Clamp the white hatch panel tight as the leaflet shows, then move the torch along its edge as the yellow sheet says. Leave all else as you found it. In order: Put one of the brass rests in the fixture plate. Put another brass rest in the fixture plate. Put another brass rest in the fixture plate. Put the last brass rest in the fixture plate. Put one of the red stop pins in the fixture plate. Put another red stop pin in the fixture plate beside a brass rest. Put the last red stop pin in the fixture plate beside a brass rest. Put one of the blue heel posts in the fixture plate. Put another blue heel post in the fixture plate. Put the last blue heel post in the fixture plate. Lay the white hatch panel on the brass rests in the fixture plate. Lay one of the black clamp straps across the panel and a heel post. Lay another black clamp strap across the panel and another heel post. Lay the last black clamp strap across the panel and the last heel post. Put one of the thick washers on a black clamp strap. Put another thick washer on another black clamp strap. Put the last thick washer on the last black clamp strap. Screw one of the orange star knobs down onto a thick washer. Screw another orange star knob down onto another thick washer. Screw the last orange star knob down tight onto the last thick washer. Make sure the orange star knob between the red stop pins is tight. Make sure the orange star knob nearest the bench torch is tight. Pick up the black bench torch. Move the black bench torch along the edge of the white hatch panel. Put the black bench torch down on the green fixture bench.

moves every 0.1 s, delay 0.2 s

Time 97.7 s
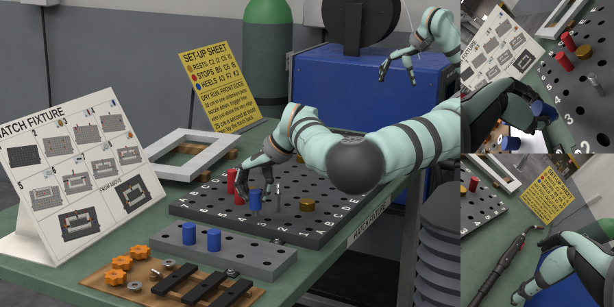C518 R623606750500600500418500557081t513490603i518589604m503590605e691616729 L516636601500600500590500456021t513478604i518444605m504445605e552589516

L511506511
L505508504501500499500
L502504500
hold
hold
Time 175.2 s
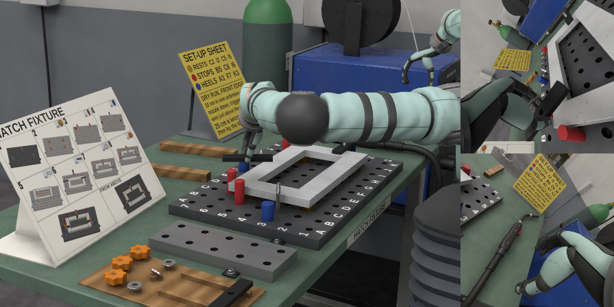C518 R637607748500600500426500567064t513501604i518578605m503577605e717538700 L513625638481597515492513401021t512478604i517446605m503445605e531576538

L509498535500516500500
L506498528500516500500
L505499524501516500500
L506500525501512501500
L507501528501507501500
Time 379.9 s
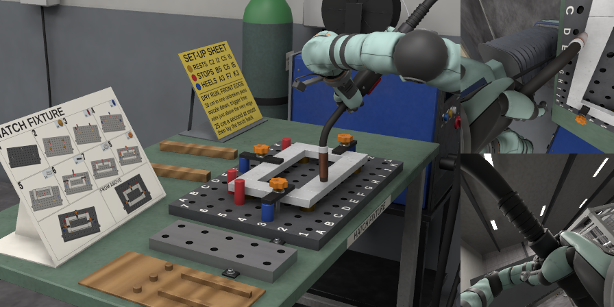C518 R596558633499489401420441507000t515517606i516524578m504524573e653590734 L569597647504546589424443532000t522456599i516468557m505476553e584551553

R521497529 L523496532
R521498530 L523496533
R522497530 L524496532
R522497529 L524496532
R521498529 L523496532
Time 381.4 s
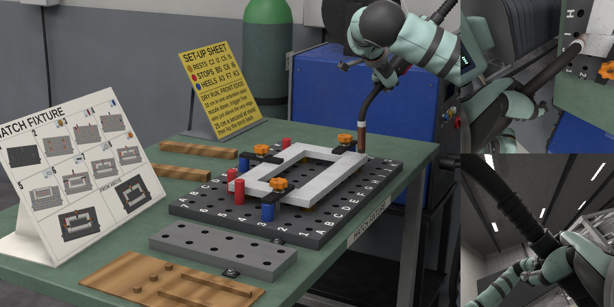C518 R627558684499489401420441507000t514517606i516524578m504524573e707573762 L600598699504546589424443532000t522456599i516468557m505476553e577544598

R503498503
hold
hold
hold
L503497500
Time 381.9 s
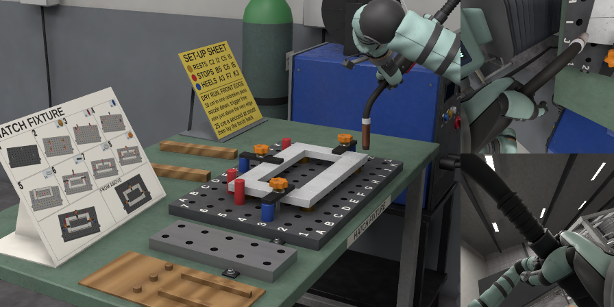C518 R631558690500489401420441507000t514517606i516524577m504524573e713571762 L604597704503546589424443532000t522456599i516468557m505476553e578543604

hold
hold
hold
hold
hold
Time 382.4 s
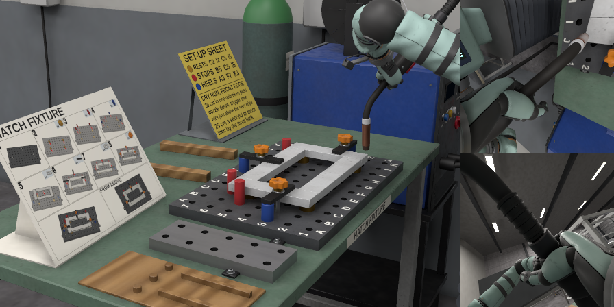C518 R631558690500489401420441507000t515517606i516524577m504524573e713571762 L604597704503546589424443532000t522456599i516468557m505476553e578543604

hold
hold
hold
hold
hold
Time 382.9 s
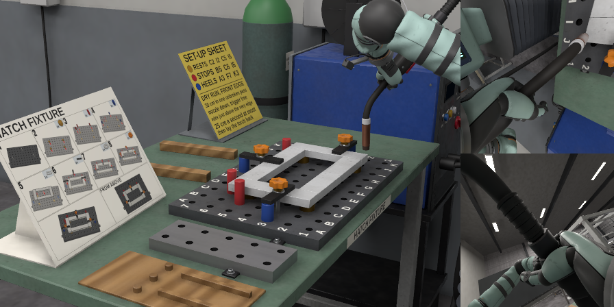C518 R631558690500489401420441507000t515517606i516524577m504524573e713571762 L604597704503546589424443532000t522456599i516468557m505476553e578543604

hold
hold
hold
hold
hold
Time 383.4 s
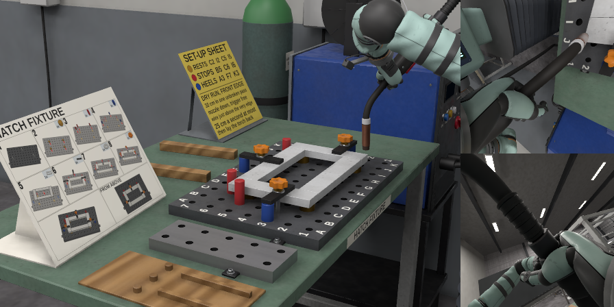C518 R631558690500489401420441507000t515517606i516524577m504524573e713571762 L604597704503546589424443532000t522456599i516468557m505476553e578543604

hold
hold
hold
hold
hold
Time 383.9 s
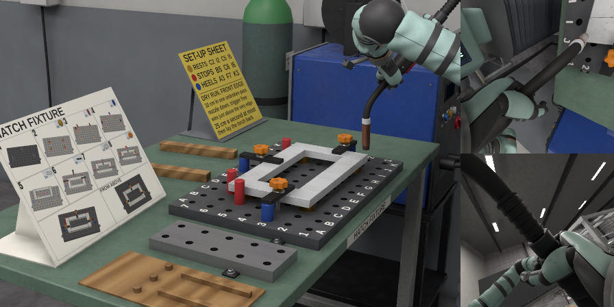C518 R631558690500489401420441507000t515517606i516524577m504524573e713571762 L604597704503546589424443532000t522456599i516468557m505476553e578543604

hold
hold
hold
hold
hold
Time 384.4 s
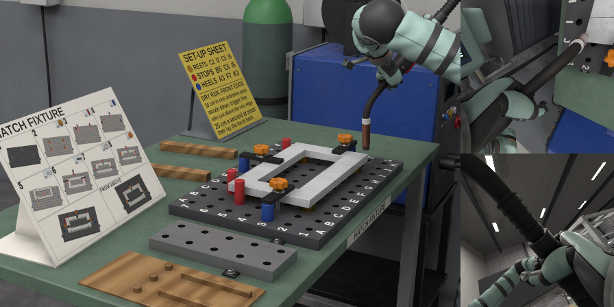C518 R631558690500489401420441507000t515517606i516524577m504524573e713571762 L604597704503546589424443532000t522456599i516468557m505476553e578543604

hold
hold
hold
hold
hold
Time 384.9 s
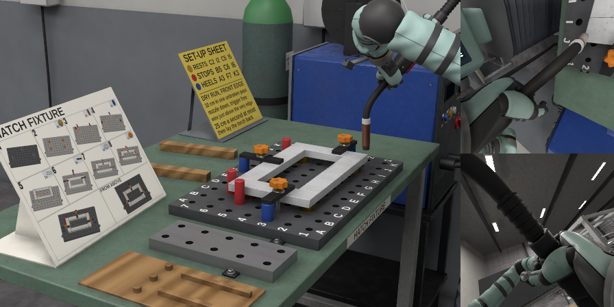C518 R631558690500489401420441507000t515517606i516524577m504524573e713571762 L604597704503546589424443532000t522456599i516468557m505476553e578543604

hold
R499494498 L503493499
R499490498 L502489499
R499484498 L502482499
R498479498 L501478500
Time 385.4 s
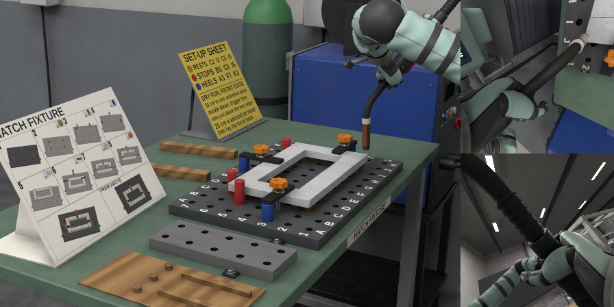C518 R631558690500489401420441507000t515517606i516524577m504524573e713571762 L604597704503546589424443532000t522456599i516468557m505476553e578543604

R493481500502500500500 L497480502
R489488502503500501500 L492485505501500501500
R489497499508501503500 L489489509507500504500
R491504494514501505500 L488492512512500507500
R492509492516501507500 L488493513515501508500
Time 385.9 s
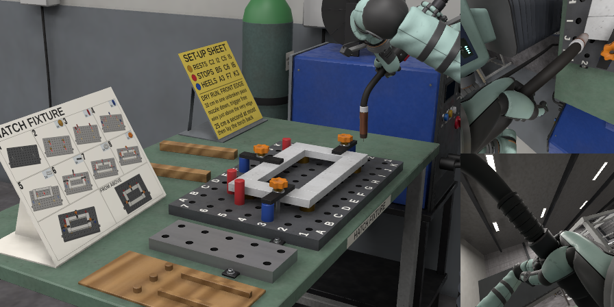C518 R629550690500490401420440506000t515517606i516524577m504524573e712567761 L602590705503545589425443532000t522456599i516468557m505476553e579541603

R490512493517501508500 L487494513516501508500
R487515496517502507500 L484497514516500507500
R485517498517502507500 L482498514515500507500
R483518499518501507500 L482498514515501508500
R483519500518501507500 L482497514516501508500
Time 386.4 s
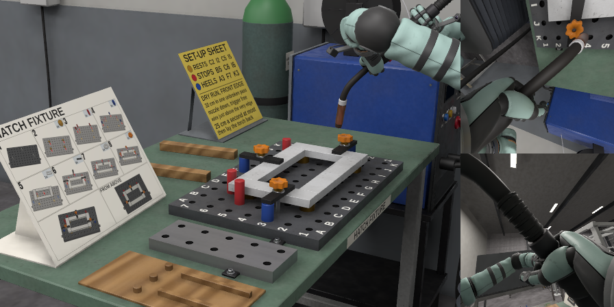C518 R623557688496517401428431491000t515517606i516524577m504524573e707565761 L592587714501519598434427515000t522456599i516468557m505476553e575549603

R483520500518501507500 L482497513517500508500
R483520501518501507500 L483497512516500508500
R482520502518501508500 L484497511516500508500
R482521503518501507500 L484497511516500507500
R482522504518501507500 L484497510516500507500
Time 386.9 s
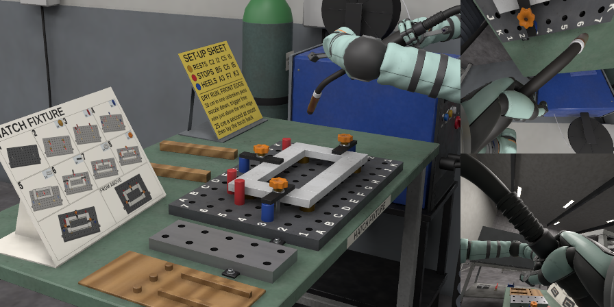C518 R614570689489545411438427471000t515517606i516524578m504524573e699564760 L580586722504489599445417493000t522456599i516468557m505476553e571564604

R481521505518501507500 L484497510516500507500
R481521506518502507500 L485497509517500507500
R481521507518501507500 L485497507517500507500
R480521507518501507500 L485497506516500507500
R480521508518502507500 L485497506516499507500
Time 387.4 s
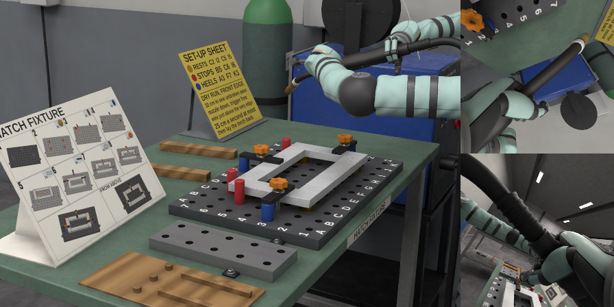C518 R604584691478567429447431451000t515517606i516524578m504524573e692563758 L570585728511460591457416468000t522456599i516468557m505476553e571584608

R481520509517501506500 L487498506516499507500
R482517509516501505500 L488499504514500506500
R486511508512501504500 L492499502510499503500
R491505505508501503500 L496499501507499502500
R496500503506501501500 L500499499504499501500
